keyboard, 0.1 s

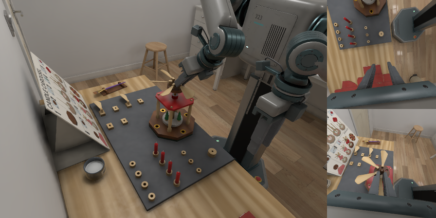R 85 380 642, -33 78 52, 85 1 53, 13. L 283 398 366, 0 100 -1, 85 1 53, 45. Base. Camera 622, 4 62 78, 100 -6 0

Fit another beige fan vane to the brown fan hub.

R> r2 z10
